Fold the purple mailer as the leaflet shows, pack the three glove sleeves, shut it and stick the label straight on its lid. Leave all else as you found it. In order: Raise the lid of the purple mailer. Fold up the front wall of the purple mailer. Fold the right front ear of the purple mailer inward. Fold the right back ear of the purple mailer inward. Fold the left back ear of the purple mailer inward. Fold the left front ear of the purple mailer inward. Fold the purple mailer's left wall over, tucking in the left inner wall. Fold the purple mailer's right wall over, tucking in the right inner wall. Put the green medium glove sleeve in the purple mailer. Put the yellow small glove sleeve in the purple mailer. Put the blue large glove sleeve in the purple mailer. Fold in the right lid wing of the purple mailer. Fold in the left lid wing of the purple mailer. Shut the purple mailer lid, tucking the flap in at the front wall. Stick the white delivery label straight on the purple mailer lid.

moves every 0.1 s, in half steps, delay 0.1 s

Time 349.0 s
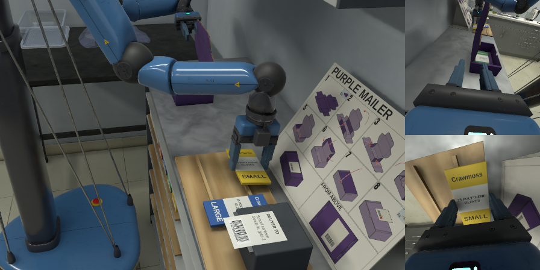C533 R532649446494600495597507522073e459600472 L497630606525526407403501474036e420603612

R482428536495498485500
R470448563498498484500
R460472584502498484500
R454490596505500486500
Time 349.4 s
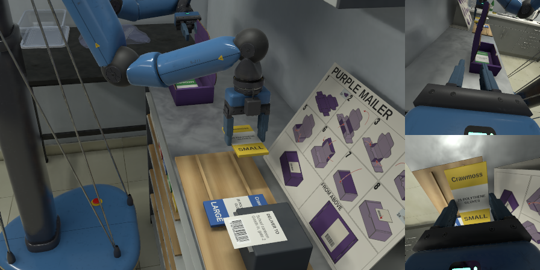C533 R529636453505600492597497523073e452603476 L496630606525526407403501474036e420603612

R452500602507500489500
R452502602509498493500
R452502600509498495500
R452504602508498497500
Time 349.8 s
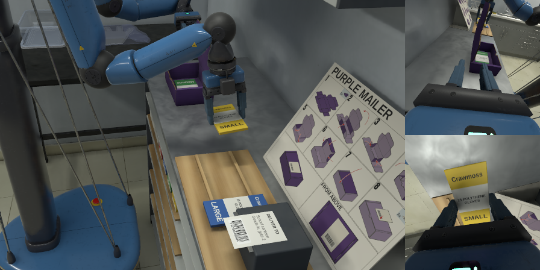C533 R517635477515599497596487523073e434609484 L496630607525526407403501474036e420603612

R452504602508498499500
R452502602508498499500
R452502602508500499500
R454504602506500503500
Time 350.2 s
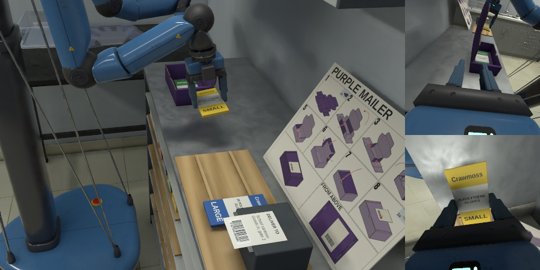C533 R507635499517599502596483524073e424610486 L496630607525526407403501474036e420603612

R458504600
R464506601504498502500
R472508602504498504500
R478508600
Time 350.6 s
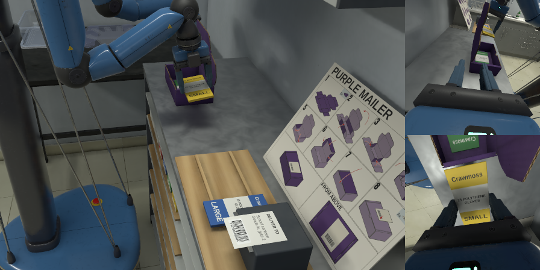C533 R498636521515599504596484524073e423610488 L496630607525526407403501474036e420603612

R482508599500500504500
R484510601499500506500
R482510601499500506500
R482508597498500504500
